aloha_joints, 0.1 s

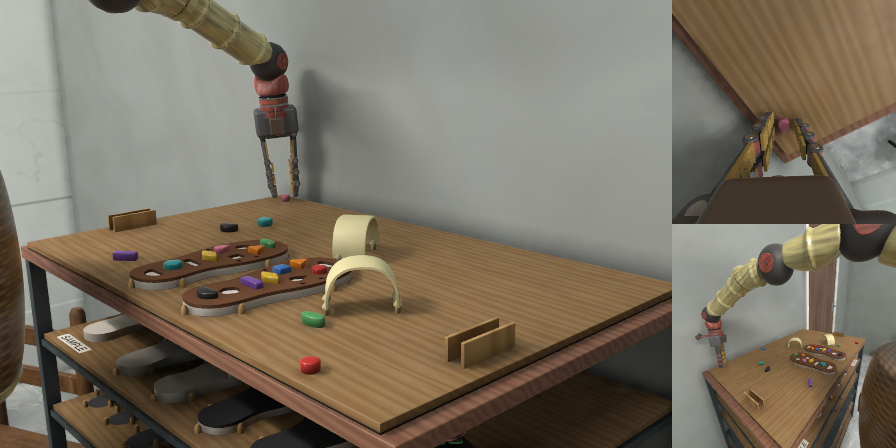R joints -7 66 21 29 0 57 136, 878 102 45, 10 1 -99, -78 62 -8, 32. Torso joints 347. Base. Camera -279 -1153 369, 71 67 -24, 68 -73 -3
[-0.121, 1.156, 0.370, 0.514, -0.007, 0.993, 2.368, 0.24, 0.347, 0.000, 0.000, 0.000]

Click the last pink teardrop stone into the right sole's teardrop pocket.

[-0.122, 1.159, 0.370, 0.513, -0.007, 0.989, 2.369, 0.24, 0.347, 0.000, 0.000, 0.000]
